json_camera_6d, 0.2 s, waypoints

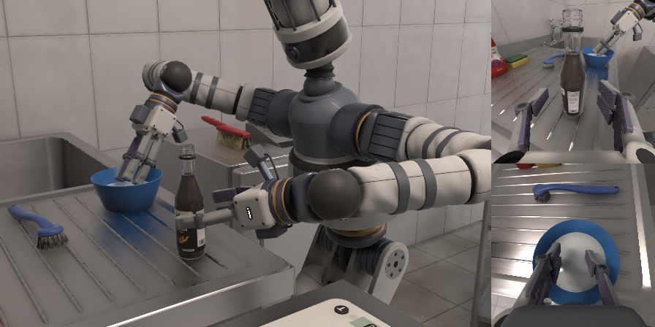R -238 20 1094, -39 89 -24, -64 -7 77, 43. L -65 77 839, -78 16 61, 57 -23 79, 84. Camera 379, -1 -96 -27
{"right": {"position": [-0.238, 0.020, 1.094], "rotation": [-0.667, -0.449, -0.595, -0.638, -0.069, 0.767], "gripper": 0.043}, "left": {"position": [-0.065, 0.077, 0.839], "rotation": [-0.262, -0.961, -0.090, 0.569, -0.230, 0.790], "gripper": 0.084}}

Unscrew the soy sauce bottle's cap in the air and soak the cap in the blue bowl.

{"right": {"position": [-0.232, -0.021, 1.090], "rotation": [-0.668, -0.447, -0.596, -0.637, -0.070, 0.767], "gripper": 0.072}, "left": {"position": [-0.033, 0.064, 0.812], "rotation": [-0.262, -0.961, -0.091, 0.570, -0.230, 0.789], "gripper": 0.084}}
